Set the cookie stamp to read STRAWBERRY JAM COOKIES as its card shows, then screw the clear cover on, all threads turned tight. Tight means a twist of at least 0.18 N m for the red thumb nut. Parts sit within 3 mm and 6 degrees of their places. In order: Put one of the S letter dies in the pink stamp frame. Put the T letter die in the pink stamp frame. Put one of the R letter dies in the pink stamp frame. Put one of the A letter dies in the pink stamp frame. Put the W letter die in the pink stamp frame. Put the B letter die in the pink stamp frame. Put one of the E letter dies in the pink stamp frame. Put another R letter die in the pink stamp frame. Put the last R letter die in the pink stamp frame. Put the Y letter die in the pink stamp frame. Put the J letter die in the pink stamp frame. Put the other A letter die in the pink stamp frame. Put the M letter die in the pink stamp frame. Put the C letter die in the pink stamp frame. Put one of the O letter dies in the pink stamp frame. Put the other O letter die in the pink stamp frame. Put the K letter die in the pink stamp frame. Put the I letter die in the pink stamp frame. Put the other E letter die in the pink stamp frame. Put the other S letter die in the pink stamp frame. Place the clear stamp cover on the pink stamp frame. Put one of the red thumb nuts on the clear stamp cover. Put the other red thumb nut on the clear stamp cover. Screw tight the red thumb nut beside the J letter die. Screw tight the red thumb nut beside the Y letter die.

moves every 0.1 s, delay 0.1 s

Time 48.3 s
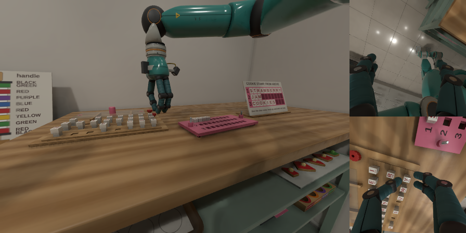C514 R483518338500600500560499420024t500479645i512520647m488520647e557456338 L404472197500600499571501571126t500575645i512426647m488426647e395448131 E454514

R480507494e480503503
R487510496500500500500
R494509498
R498505499
hold
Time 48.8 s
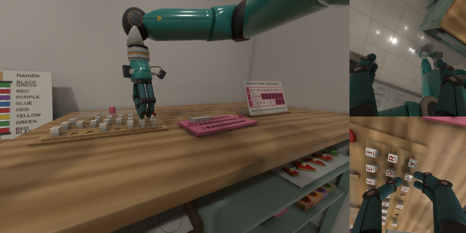C514 R473521335500600500558500419024t500479645i512520647m488520647e547457340 L404471197500600500571501571126t500575645i512426647m488426647e395448131 E454514

hold
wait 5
R501504500
R501508500
R500509500
R499508499t500504500i500496500m500496500
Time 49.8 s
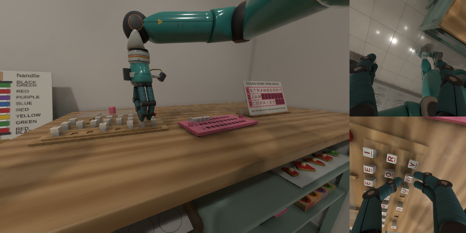C514 R473524335500600500558500419024t500479645i512520647m488520647e547458340 L404471197500600500571501571126t500575645i512426647m488426647e395448131 E454514

R500506499i500495500m500495500
R500503500t500504500i500495500m500495500
Rt500501500i500499500m500499500
R500499500t500504499i500497499m500497499
R501490500t500505498i500497498m500496498
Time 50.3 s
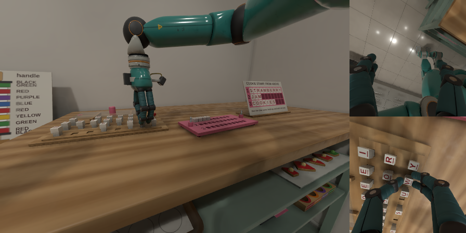C514 R473526335500600500558500419016t500483645i512515647m488516647e547459340 L404471197500600500571501571126t500575645i512426647m488426647e395448131 E454514

R505479502i500497499
R519476506t500504499i500498500m500495499
R536479512500499500500
R547487516499496500500i500499500
R552495517499494499500i500499500m500494498
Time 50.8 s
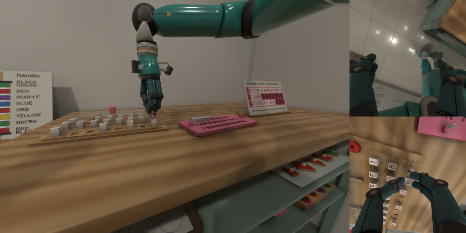C514 R481517337499600500559500419012t500485645i512512646m488516647e556455338 L404472197500600500571500571126t500575645i512426647m488426647e395448131 E454514

R553499517499494499500i500499500
R553500518499494499500
R552500518499495499500
R552500518500495499500
R547501516500494500500
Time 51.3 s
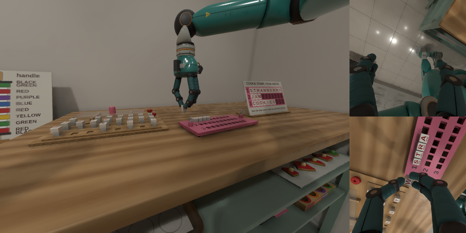C514 R510516346500600498567498426011t500485645i512511646m488515647e581450327 L404471197500600500571500571126t500575645i512426647m488426647e395448131 E454514

R541501514499494499500
R533503511
R526506509500499499500
R518509506
R511511504
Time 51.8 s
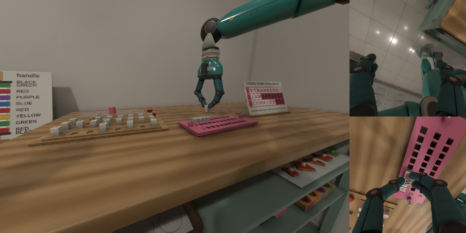C514 R530517353501600497572497431011t500485645i512511646m488515647e593445317 L404471197500600500571500571126t500575645i512426647m488426647e395448131 E454514

R506508502
hold
hold
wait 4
R499501500
R499504500499499500500
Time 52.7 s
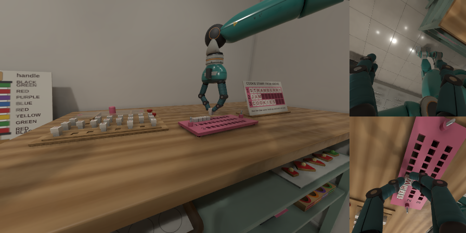C514 R534520354502600498572497431011t500485645i512511646m488515647e594445316 L404471197500600500571501571126t500575645i512426647m488426647e395448131 E454514

R499505500
R500505500
R500505500
R500506500
R500506500
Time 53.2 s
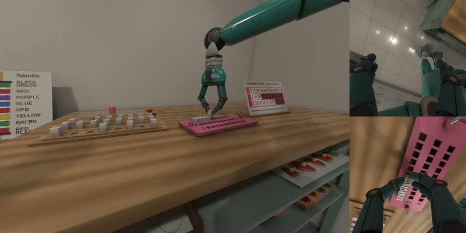C514 R533522354502600497573497432011t500485645i512511646m488515647e593445316 L404471197500600500571501571126t500575645i512426647m488426647e395448131 E454514

R500505500
R500505500
R500505500
R500505500
R500505500
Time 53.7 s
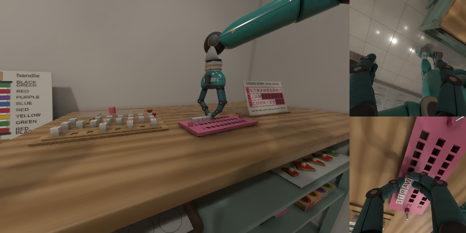C514 R533525354502600497573497432011t500485645i512511646m488515647e593446317 L404471197500600500571501571126t500575645i512426647m488426647e395448131 E454514

R500504500
R500502500
hold
hold
Rt500502500m500497499
Rt500499500m500499500
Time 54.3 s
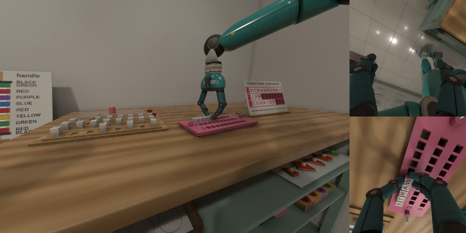C514 R533527354502600497573497432011t500485645i512511646m488515647e592446317 L404471197500600500571501571126t500575645i512426647m488426647e395448131 E454514

Rt500499500i500502500m500502500
Rt500497500i500503500m500503500
Ri500503500
Ri500503500
Ri500504501
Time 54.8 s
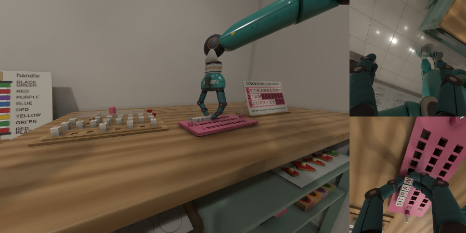C514 R533527354502600497573497432017t500482645i512514646m488518647e592446317 L404471197500600500571501571126t500575645i512426647m488426647e395448131 E454514

Rt500499500
Ri500503501
hold
R499494500
R497484500
R486478499t500498500i500502500m500502500
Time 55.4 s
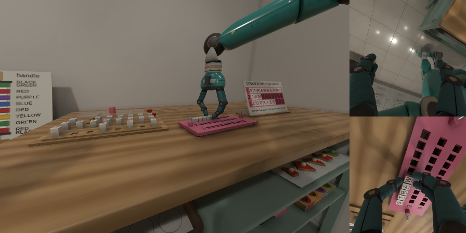C514 R533526354502600497573497432020t500481645i512518647m488519647e592446317 L404471197500600500571501571126t500575645i512426647m488426647e395448131 E454514

R467480497
R452487495500502500500m500501500
R445495495500504500500
R443499495500505500500e459511528
R444500494501504500500
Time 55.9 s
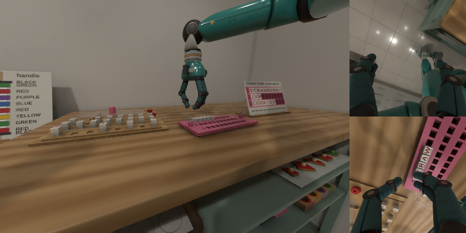C514 R511518352501600497570497429024t500479645i512520647m488520647e582450327 L404471197500600500571501571126t500575645i512426647m488426647e395448131 E454514

R443498494501503501500
R444500494500503501500
R444500495501503501500
R444500494501503500500
R443500494501503500500
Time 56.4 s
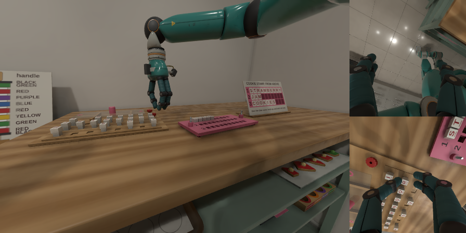C514 R481518350501600498566498425024t500479645i512520647m488520647e557456338 L404472197500600499571501571126t500575645i512426647m488426647e395448131 E454514

R443500494501503501500
R444500495501503501500
R445499495501503501500e446503494
R449500495501504501500e450502491
R456500495501504501500e457501489
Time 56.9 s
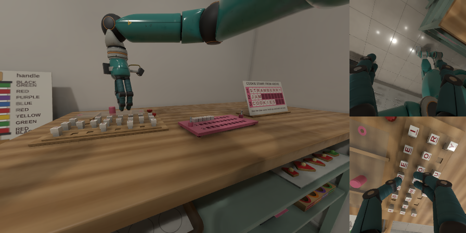C514 R450518347500600499561499421024t500479645i512520647m488520647e527459339 L404472197500600499571501571126t500575645i512426647m488426647e395448131 E454514

R464502496501503501500
R470503497
R477508498
R484510499
R492510499
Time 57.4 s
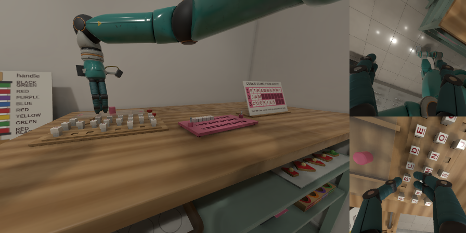C514 R433520346500600500558500419024t500479645i512520647m488520647e507461334 L404472197500600500571501571126t500575645i512426647m488426647e395448131 E454514

R497505500
hold
R500500500
hold
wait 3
R500504500
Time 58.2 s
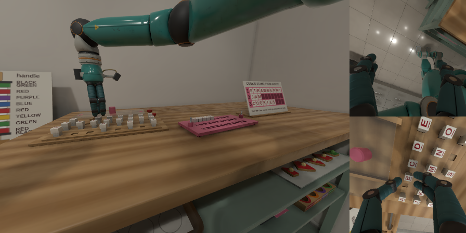C514 R431522346500600500558500419024t500479645i512520647m488520647e505463333 L404472197500600500571501571126t500575645i512426647m488426647e395448131 E454514

R500507501
R500509501
R500508500t500504500i500496500m500495500
R500506500t500505500i500495500m500494500
R500503500t500505500i500495500m500494500
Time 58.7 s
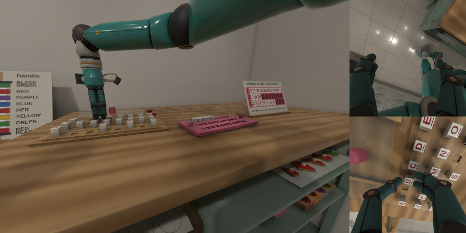C514 R432526346500600500558500419020t500481645i512518647m488518647e505464333 L404472197500600500571501571126t500575645i512426647m488426647e395448131 E454514

Rt500501499i500499499m500498499
R500499500t500504499i500497499m500496499
R500491500t500505498i500497499m500495498
R504480500
R519476502i500498499m500495498
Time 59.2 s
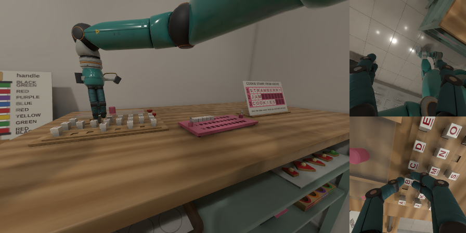C514 R432523346499600500558500419013t500484645i512513646m488515647e505464333 L404472197500600500571501571126t500575645i512426647m488426647e395448131 E454514

R536478504
R547486506500498499500i500499500
R552495506499496499500
R553500506499496499500
R554500506499497500500
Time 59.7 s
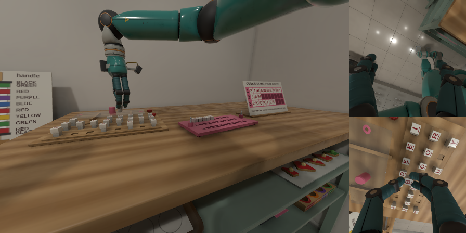C514 R454516348500600500561500421012t500485645i512512645m488515647e525459339 L404472197500600500571500571126t500575645i512426647m488426647e395448131 E454514

R554500506499497500500
R554500506499497499500
R553500506499497499500
R553500506499497499500
R554500506499497499500
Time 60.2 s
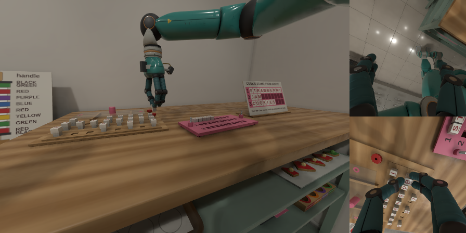C514 R483516351500600499566499425011t500485645i512511645m488515647e554456339 L404472197500600500571500571126t500575645i512426647m488426647e395448131 E454514

R554500506499497499500
R553500506
R553500506500498500500
R553500506500497500500
R552501506499497499500
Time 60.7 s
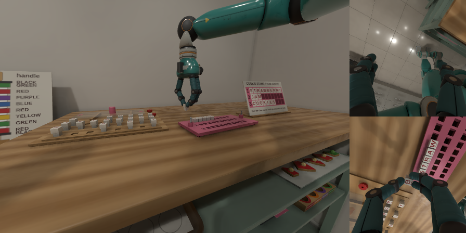C514 R510516353500600499569499427011t500485645i512511645m488515647e579451329 L404472197500600500571500571126t500575645i512426647m488426647e395448131 E454514

R544501505499497499500
R535501504499497499500
R529503503e516497485
R526506503500499500500
R518509502
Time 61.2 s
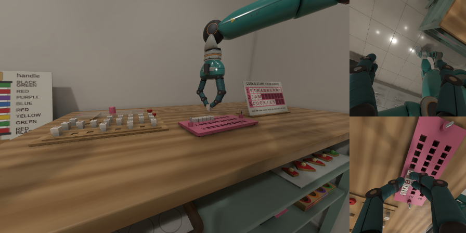C514 R532516355501600497572497431011t500485645i512511645m488515647e593446317 L404472197500600500571500571126t500575645i512426647m488426647e395448131 E454514

R511511501
R505508501500500499500
hold
hold
hold
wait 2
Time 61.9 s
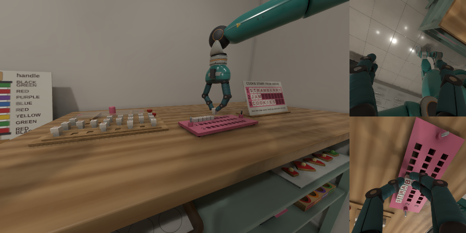C514 R538520356501600497573497431011t500485645i512511645m488515647e595445314 L404471197500600500571501571126t500575645i512426647m488426647e395448131 E454514

hold
R500501500501500501500
R500503500
R500505499501500501500
R500506499
R501505500
R501505501
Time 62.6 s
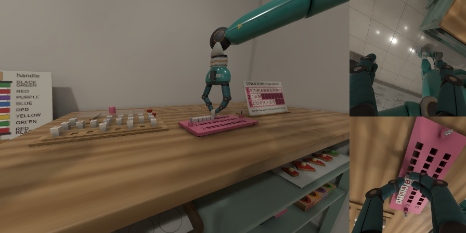C514 R538522356500600499573499431011t500485645i512511645m488515647e596445314 L404472197500600500571501571126t500575645i512426647m488426647e395448131 E454514

R500505500
R500505500
R500505500
R500505500
R500505500
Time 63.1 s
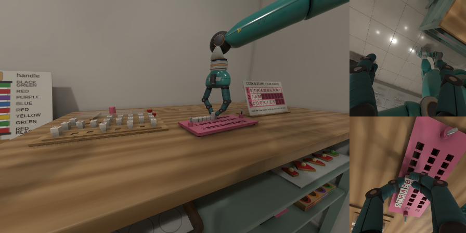C514 R538525356500600499573499431011t500485645i512511645m488515647e596445314 L404472197500600500571501571126t500575645i512426647m488426647e395448131 E454514

R500505500
R500504500
hold
hold
hold
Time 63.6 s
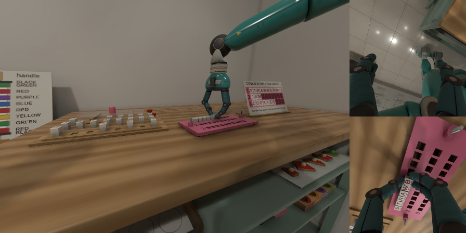C514 R538527356500600499573499431011t500485645i512511645m488515647e595445315 L404472197500600500571501571126t500575645i512426647m488426647e395448131 E454514

Rt500502500m500497499
Rt500499500m500499500
Rt500498500i500502500m500502500
Rt500497500i500503500m500503500
hold
Rt500499500i500503500m500502500
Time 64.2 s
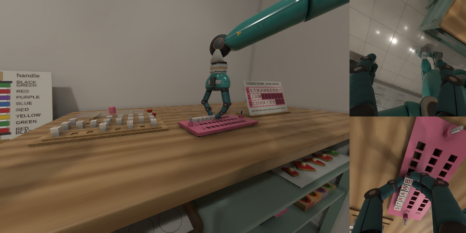C514 R538527356500600499573499431016t500482645i512513645m488517647e595445315 L404472197500600500571501571126t500575645i512426647m488426647e395448131 E454514

Ri500504501
hold
R499495500t500499500
R498486500
R488480499t500498500i500503500m500501499
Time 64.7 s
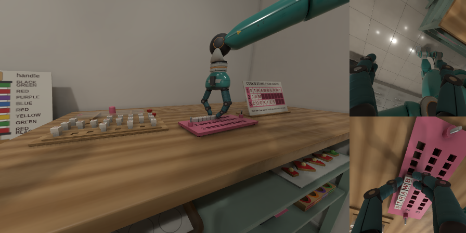C514 R538525356500600499573499431020t500481645i512517646m488519647e595445314 L404471197500600500571501571126t500575645i512426647m488426647e395448131 E454514

R472481499
R457486499500501500500m500501500
R450493498500504500500
R448497498500505500500
R448499498500505500500
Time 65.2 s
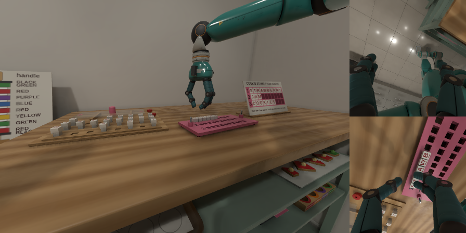C514 R518518355500600499570499429023t500479645i512520646m488520647e587448323 L404472197500600500571501571126t500575645i512426647m488426647e395448131 E454514

R448500498500504500500
R449500498501504500500e457508521
R448500498501504500500
R448500498500503501500
R448500498500503501500
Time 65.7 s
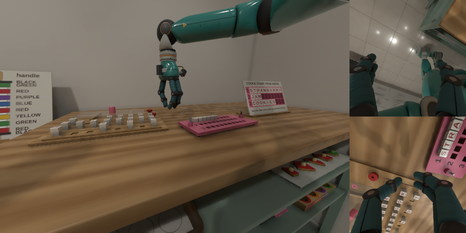C514 R490518355501600499564499424023t500479645i512520646m488520647e564454336 L404471197500600500571501571126t500575645i512426647m488426647e395448131 E454514

R449500498501504500500
R454500498501504500500
R462501498500504500500
R468502498500503501500
R473504499
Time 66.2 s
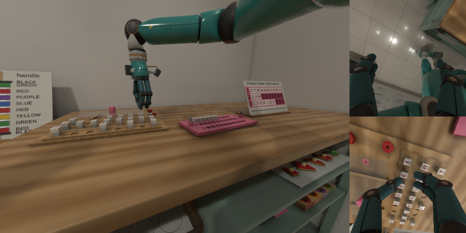C514 R465518354501600499559499419023t500479645i512520646m488520647e540458340 L404471197500600500571501571126t500575645i512426647m488426647e395448131 E454514

R479507499
R487510500
R494509500
R498505500
hold
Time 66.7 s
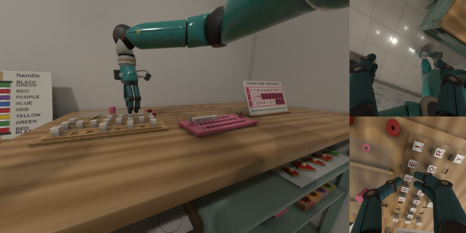C514 R457522354500600500558500419023t500479645i512520646m488520647e531461340 L404471197500600500571501571126t500575645i512426647m488426647e395448131 E454514

hold
hold
R500500500
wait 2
R500504500
R500507500
R500509500
R500508500t500503500i500497500m500496500
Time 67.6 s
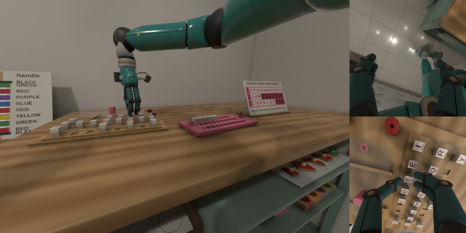C514 R457524354500600500558500419023t500479645i512520646m488520647e531462340 L404471197500600500571501571126t500575645i512426647m488426647e395448131 E454514

R500506500t500504500i500496500m500495500
R500503500i500496500m500495500
Rt500504500i500496500m500496500
R500499500t500501500i500499500m500499500
R501490500t500503498i500498499m500497498e500491499
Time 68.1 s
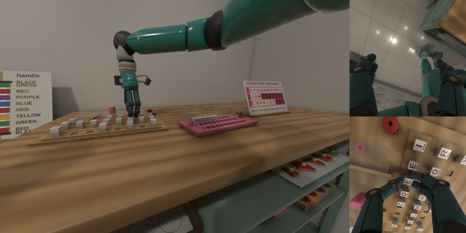C514 R457526354500600500558500419015t500483645i512515646m488515647e531463340 L404471197500600500571501571126t500575645i512426647m488426647e395448131 E454514

R505480501t500504498i500498499m500496498e504486499
R519476501t500505498i500497499m500495498e520486500
R536480502e535488501
R548486503500498500500t500503500e544491500
R553495503499495499500e550495496
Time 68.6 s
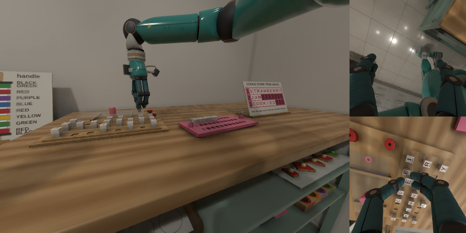C514 R465517354499600500558501419012t500485644i512513645m488515646e539458340 L404472197500600500571500571126t500575645i512426647m488426647e395448131 E454514

R554498504499495499500t500503499e549493493
R554500503499496499500t500504499m500495499
R555501503499496499500
R554499504499496500500
R554500503499497500500m500493498
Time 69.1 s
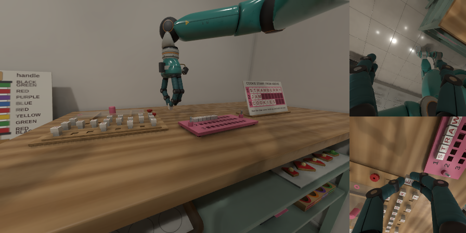C514 R498515356500600499565499424012t500485645i512512645m488516647e566453335 L404471197500600500571500571126t500575645i512426647m488426647e395448131 E454514

R554500503500497499500
R554500503500496499500
R553500503499496499500
R546501503499496500500
R539501503499496500500
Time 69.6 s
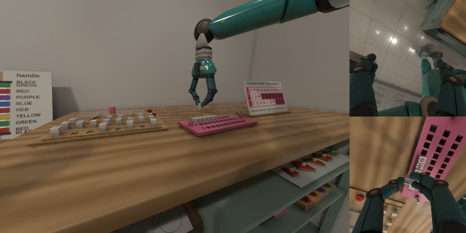C514 R527515357501600498570498429012t500485645i512512645m488515647e588448322 L404471197500600500571500571126t500575645i512426647m488426647e395448131 E454514

R532503502
R526506502500499499500
R518510501
R511511501
R505507501
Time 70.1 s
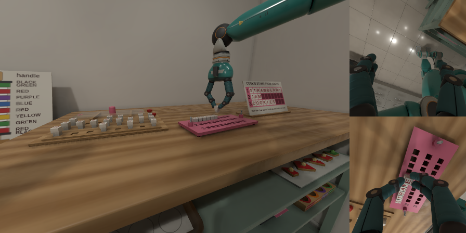C514 R541519358501600498573498431012t500485645i512512645m488515647e596444313 L404471197500600500571500571126t500575645i512426647m488426647e395448131 E454514

hold
R500500500
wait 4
R499501500
R499504500500499500500
R500505500
R500505500
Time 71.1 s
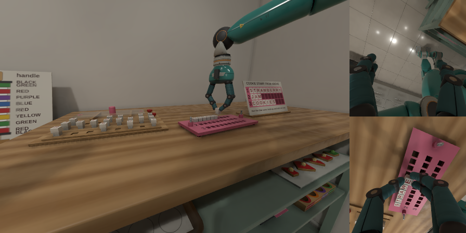C514 R542521358501600498573498432012t500485645i512512645m488515647e596444313 L404471197500600500571501571126t500575645i512426647m488426647e395448131 E454514

R500505500
R500506500
R500506500
R500505500
R500505500
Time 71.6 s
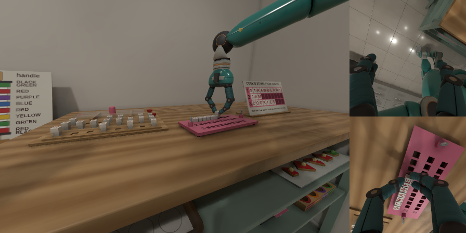C514 R542524358501600498573498432012t500485645i512512645m488515647e596444313 L404471197500600500571501571126t500575645i512426647m488426647e395448131 E454514

R500505500
R500505500
R500505500
R500504500
hold
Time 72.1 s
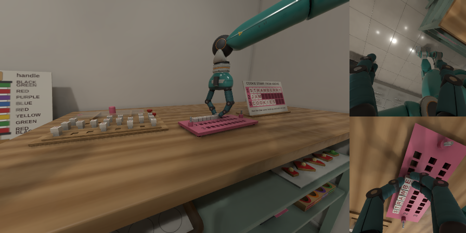C514 R542526358501600498573497432012t500485645i512512645m488515647e596445314 L404471197500600500571501571126t500575645i512426647m488426647e395448131 E454514

hold
hold
Rt500502499m500497499
Rt500499500m500499500
Rt500498500i500502500m500502500
Rt500497500i500503500m500503500
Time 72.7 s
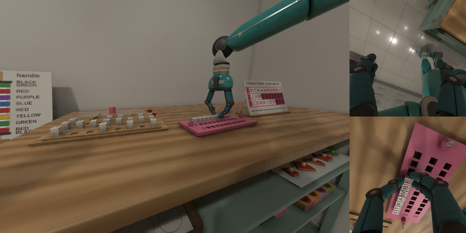C514 R542527358501600498573497432013t500484645i512512645m488516647e595445314 L404471197500600500571501571126t500575645i512426647m488426647e395448131 E454514

hold
Rm500502500
Rt500499500i500502501
Ri500503501
R499494499
R497484499e503502498
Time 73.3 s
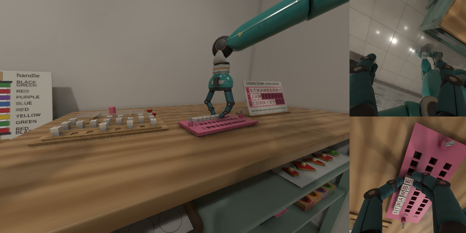C514 R542527358501600498573497432020t500481645i512517646m488519647e595445314 L404471197500600500571501571126t500575645i512426647m488426647e395448131 E454514

R486479498t500498500i500503500m500501499
R469481495500501500500
R454487492500504500500m500501500
R447494492500506501500
R445499492500506501500
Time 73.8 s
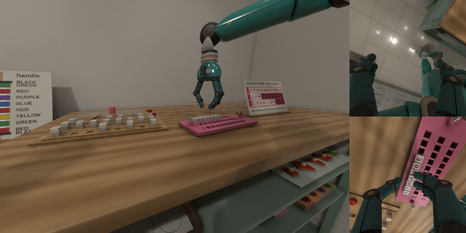C514 R526518355501600498571498429023t500479645i512520646m488520646e591447319 L404471197500600500571501571126t500575645i512426647m488426647e395448131 E454514

R446500491501506500500
R445500491501505500500
R445499491501505501500e456509523
R448500491501506501500e456507519
R455500492501506501500e461506514
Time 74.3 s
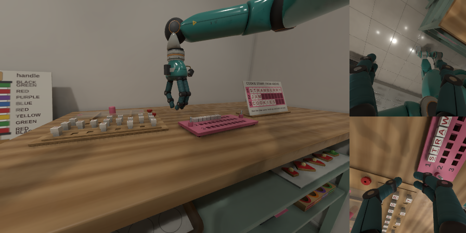C514 R496518351500600499563499422024t500479645i512520646m488520647e571453333 L404471197500600500571501571126t500575645i512426647m488426647e395448131 E454514

R462502494500505501500e467505510
R469503495e473504507
R477507496e479505505
R485511498e485507504
R492510499
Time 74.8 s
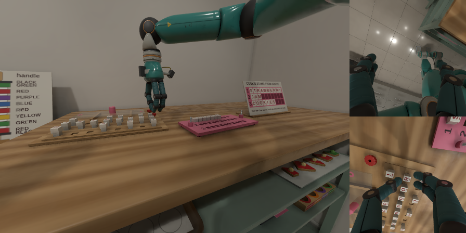C514 R480519349500600500558500419024t500479645i512520646m488520647e554456339 L404471197500600500571501571126t500575645i512426647m488426647e395448131 E454514

hold
R500501500
hold
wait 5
R500503500
R500507499
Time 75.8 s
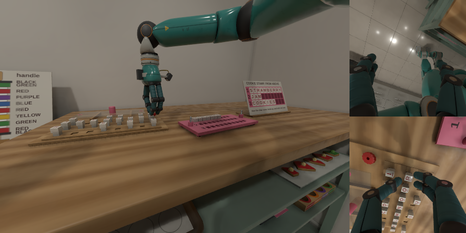C514 R478522349499600500558500419024t500479645i512520646m488520647e552457339 L404471197500600500571501571126t500575645i512426647m488426647e395448131 E454514

R500509499
R500509500t500504500i500497501m500495500
R500506500t500505500i500496501
R500503500i500496500m500495500
Rt500501500i500499500m500499500
